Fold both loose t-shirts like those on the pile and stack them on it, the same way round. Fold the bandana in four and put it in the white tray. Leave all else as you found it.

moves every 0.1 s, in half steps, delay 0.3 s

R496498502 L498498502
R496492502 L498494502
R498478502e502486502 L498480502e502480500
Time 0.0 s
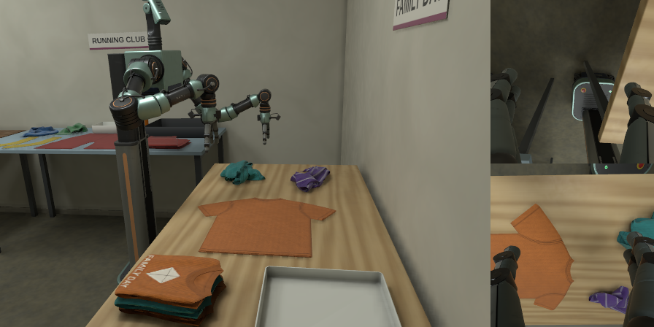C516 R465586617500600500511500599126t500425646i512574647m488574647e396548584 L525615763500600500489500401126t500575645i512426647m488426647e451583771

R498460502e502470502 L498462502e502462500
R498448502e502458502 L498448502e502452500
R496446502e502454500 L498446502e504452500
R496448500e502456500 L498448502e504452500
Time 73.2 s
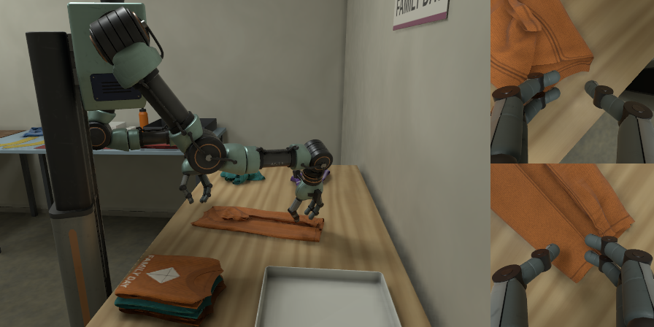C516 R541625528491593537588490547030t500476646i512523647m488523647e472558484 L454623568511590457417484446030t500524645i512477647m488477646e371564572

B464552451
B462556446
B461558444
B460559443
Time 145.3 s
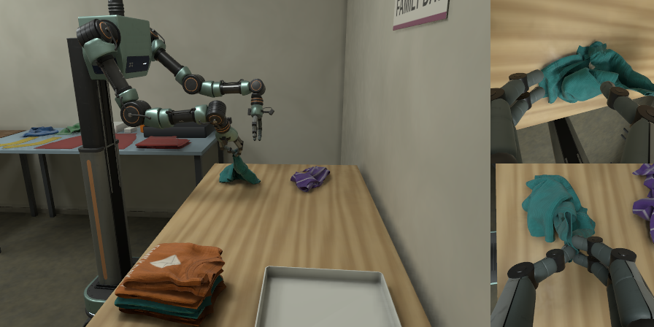C516 R487598637524579557596488475000t500495642i512507645m488507645e394554619 L511596694494594465484465408069t500544645i512458646m488458646e436536731

R500436496510500499500
R500436498510500497500
R500436498512500497500
R500438498512500499500
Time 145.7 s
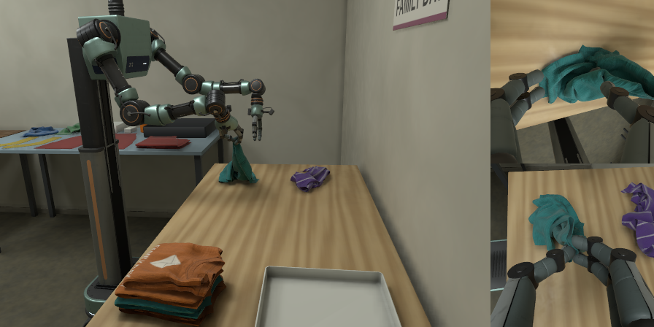C516 R488585636525574563596489475000t500495642i512507645m488507645e395552615 L511596694494594465484465408069t500544645i512458646m488458646e436536731

R500440498510500499500
R500442498510500499500
R500442500512500497500
R498446500512500497500
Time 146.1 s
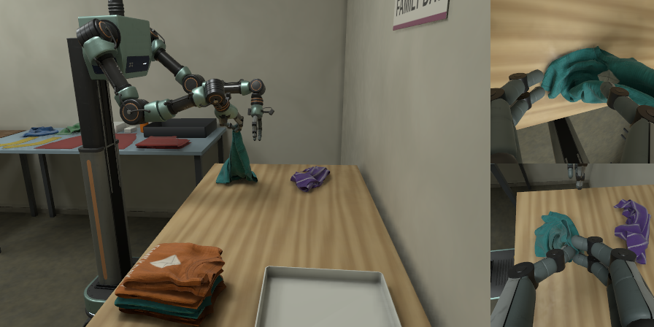C516 R488572636526568568596490474000t500495642i512507645m488507645e396551611 L511596694494594465484465408069t500544645i512458646m488458646e436536731

R498444500510500497500t500517490
R500444500510500499500
R500444500510500499500
R498446500510500499500
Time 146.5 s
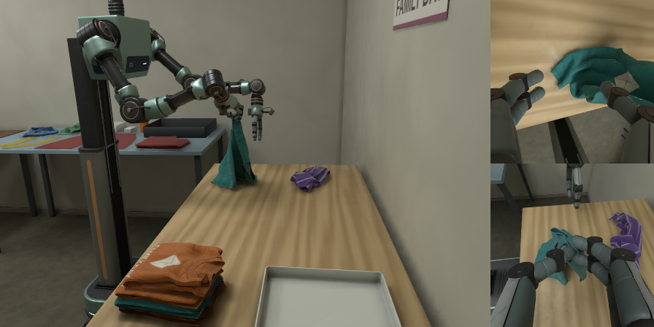C516 R488562635527563573596491473000t500495642i512507645m488507645e398549607 L511596694494594465484465408069t500544645i512458646m488458646e436536731

R498446502510500497500
R500446502510500497500
R498446502510500497500
R498446500510498497500
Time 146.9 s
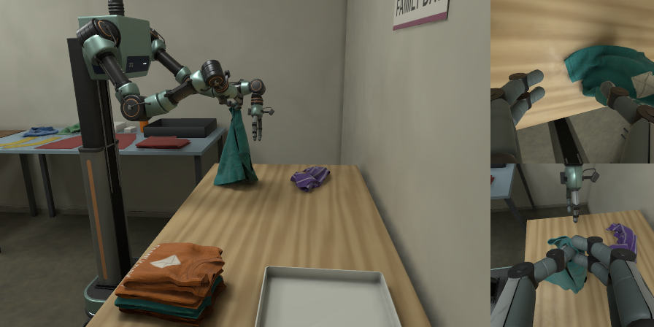C516 R489551635527557577596492472000t500495642i512506645m488507645e400547604 L511596694494594465484465408069t500544645i512458646m488458646e436536731

R500444500512498499500
R500446502512500499500
R498446502510500497500
R498446502510500497500
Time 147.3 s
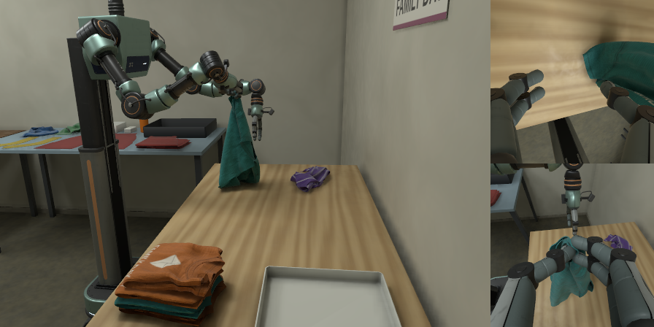C516 R489538635528550582596492472000t500495642i512506645m488507645e402544601 L511596694494594465484465408069t500544645i512458646m488458646e436536731

R498446502510500499500
R498446502510500499500
R498446502510500497500
R500446502510500497500
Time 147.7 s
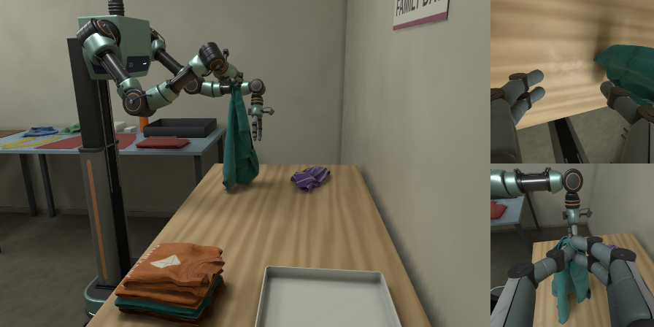C516 R489527635528543585596494472000t500495642i512506645m488507645e404542599 L511596694494594465484465408069t500544645i512458646m488458646e436536731

R498446504510500497500
R498446504510500499500
R498446504510500499500
R498446504512500497500
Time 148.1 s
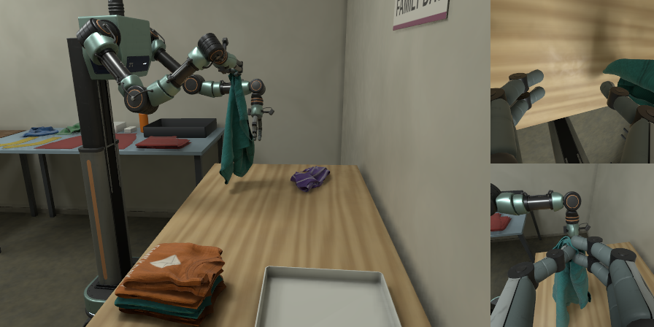C516 R490516636529537588596494471000t500495642i512506645m488507645e406539597 L511596694494594465484465408069t500544645i512458646m488458646e436536731

R498446504512500497500
R498450504510500499500
R498468502506500499500
R498486502
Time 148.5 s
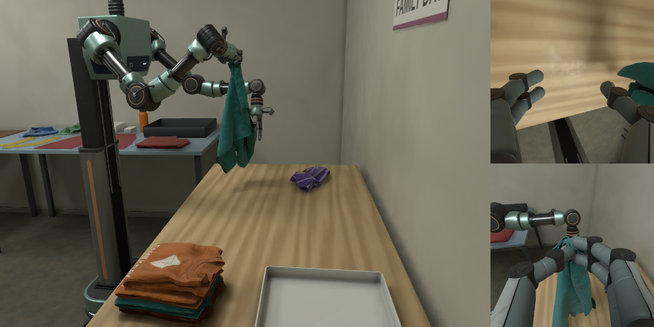C516 R490506636529529591595495471000t500495642i512506645m488507645e409536595 L511596694494594465484465408069t500544645i512458646m488458646e436536731

hold
hold
hold
hold
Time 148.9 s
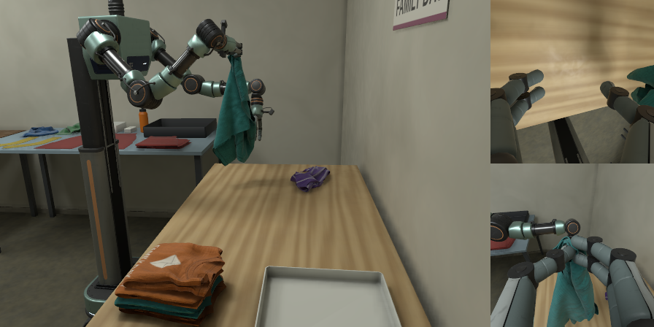C516 R490500636530526592595496470000t500495642i512506645m488507645e410534594 L511596694494594465484465408069t500544645i512458646m488458646e436536731

R496498504
hold
hold
hold
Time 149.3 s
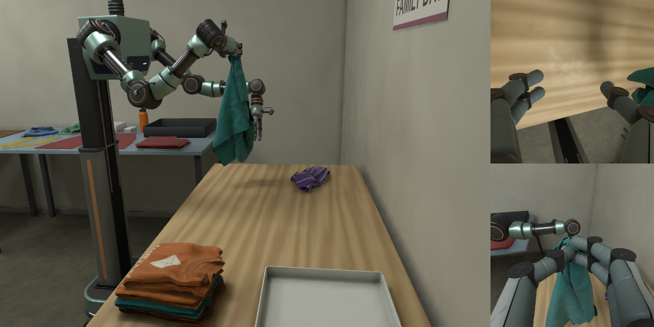C516 R490500636530526592595496470000t500495642i512506645m488507645e410534594 L511596694494594465484465408069t500544645i512458646m488458646e436536731

hold
hold
hold
hold
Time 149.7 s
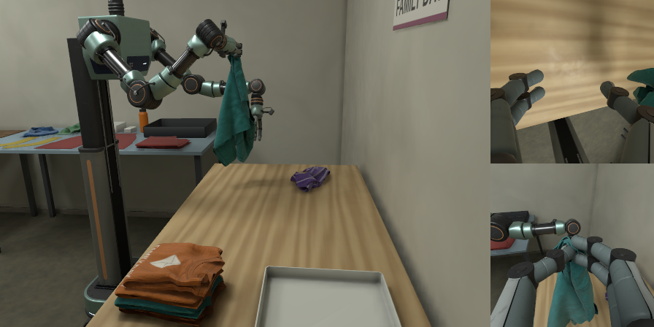C516 R490500637530526592595496470000t500495642i512506645m488507645e410534595 L511596694494594465484465408069t500544645i512458646m488458646e436536731

hold
hold
R498498502498500496500 L492500497494506497500
R498498502497498492500 L487502493490514497500
R496498502495496487500 L483502492486518497500
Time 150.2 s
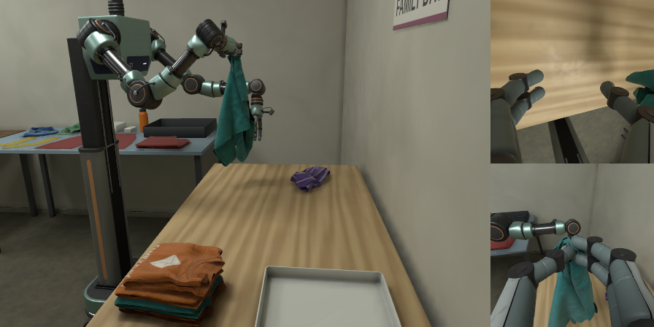C516 R490500637529526592595496471000t500495642i512506645m488507645e410534595 L511596694494594465484465408069t500544645i512458646m488458646e436536731

R496498502496496485500 L483500490487520495500t500499500i500501500
R498498502494496483500 L483500490485522492500
R498498502494494481500 L481500488483522492500m500501500
R498496502492492479500 L481500488481522492500
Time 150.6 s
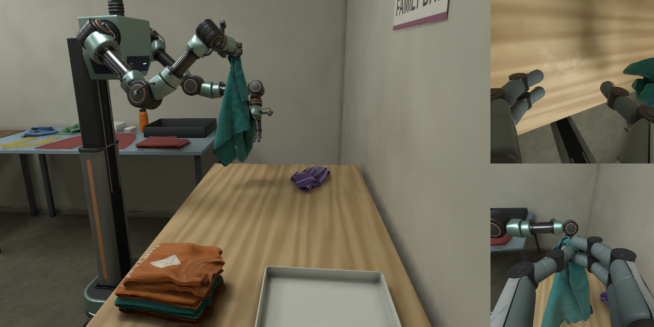C516 R490500637530526592596490472000t500495642i512506645m488507645e410534595 L509596692492592460476460412069t500544645i512458646m488458646e435537732

R498498502492492477500 L481500488481524490500
R498498502493494473500 L479498488481524490500
R496498502491494473500 L479498488479524488500t500499500i500501500m500501500
R496496502491492473500 L479496488477524487500
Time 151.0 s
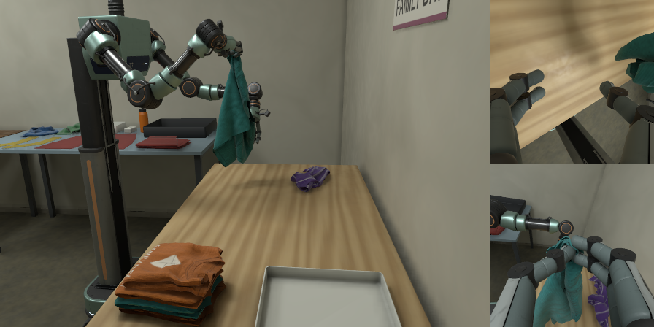C516 R490500636529527592594475478000t500495642i512506645m488507645e411534595 L506597689490586450458451424068t500543645i512458646m488458646e433540733

R496496502491490471500 L477496489477524486500
R498498502491490469500 L479492490478524484500t500499500
R498498502489492469500 L477492489476524483500
R498498502489492469500 L479490490476524483500
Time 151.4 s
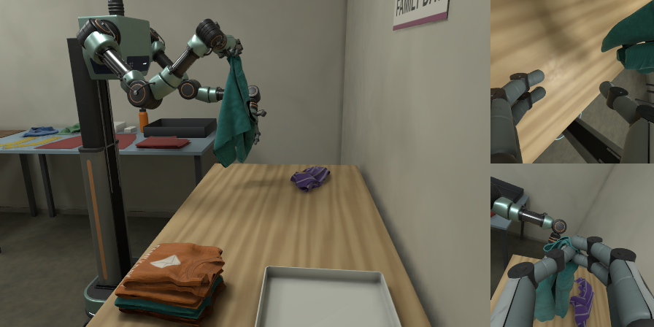C516 R490500636529526592588455485000t500495642i512506645m488507645e410534595 L502596686488579440441445440067t500543645i512459646m488459646e431542735

R496498502489492467500 L479490490476522481500
R496498502489490469500 L479490492476520479500
R496498502489490469500 L479488492476520479500
R498498502489490469500 L479486494476520479500t500496500i500503500m500503500
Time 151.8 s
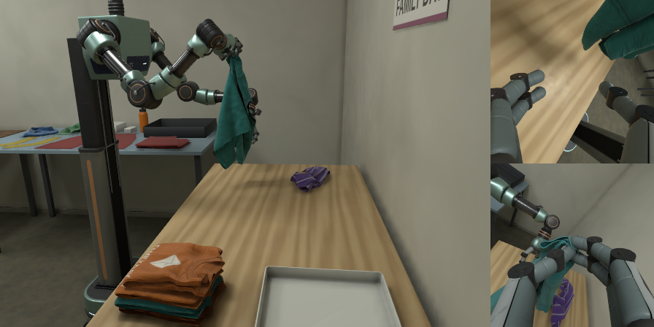C516 R490500637529526592576436494000t500495642i512506645m488507645e410534595 L498595683486569430426445461066t500542645i512459646m488459646e428545737

R498498502489492469500 L481486494476518477500t500499500i500501500m500501500
R498498502489492469500 L480486496476516477500t500496500i500503500m500503500
R498498502491492469500 L480486496476516477500t500499500i500501500m500501500
R498498502491492471500 L480484498476516477500t500501500
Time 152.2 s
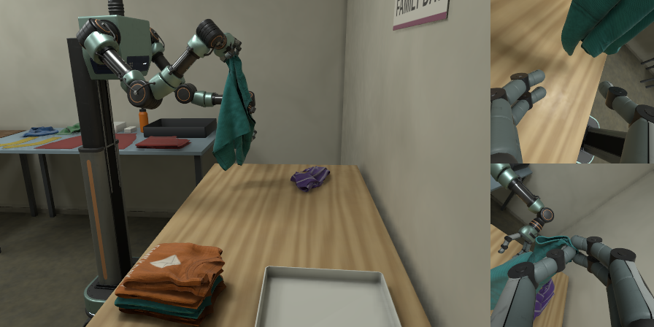C516 R490501637529527592560420504000t500495642i512506645m488507645e410534595 L494592681485559421414453481064t500541645i512460646m488460646e425547739

R496498502491492473500 L482484498476514477500t500501500
R496496502491492475500 L484484498478512478500
R498496502493492475500 L484484498480510478500
R498498502492494477500 L484484500480508480500
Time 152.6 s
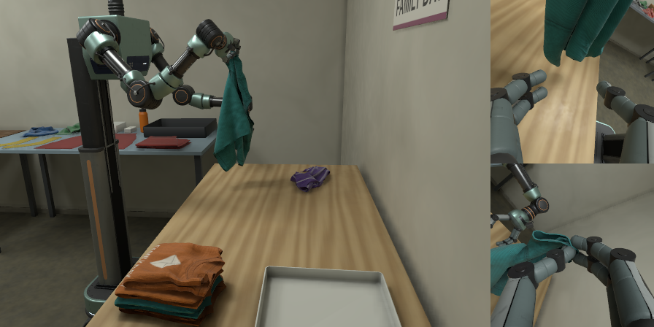C516 R490501637530526592541410513000t500495642i512506645m488507645e410534595 L490590680484548414406466499062t500540645i512461646m488461646e421550742

R496498502494494479500 L486482502480508480500t500499500i500501500m500501500
R496498500494496481500 L486484502482508480500
R498498500496496483500 L486486500484506480500
R498498502495496487500 L488486501484506482500
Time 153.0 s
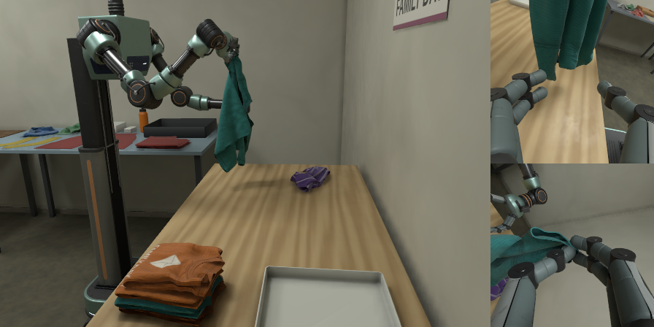C516 R490500637529527592524405520000t500495642i512506645m488507645e411534595 L488586679485537408402482509062t500540645i512461646m488461646e418552743

R498498502497496490500 L490486503486504484500
R498496502497498494500
L496496502
hold
